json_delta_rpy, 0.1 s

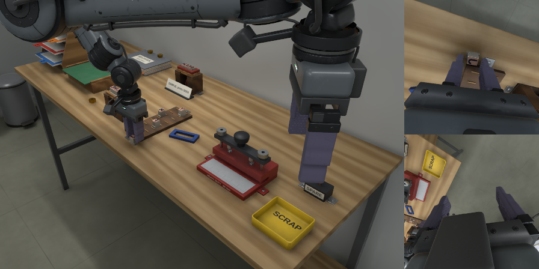R 536 -372 364, 0 0 -100, 0 -100 0, 94. L 134 144 29, 0 0 -100, -81 59 0, 34. Base. Camera 442 -745 618, -9 84 -54, 100 10 -2

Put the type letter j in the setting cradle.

{"left": {"rotation": {"roll": -0.2, "pitch": -0.2, "yaw": 0.0}, "grip": 0.00}}
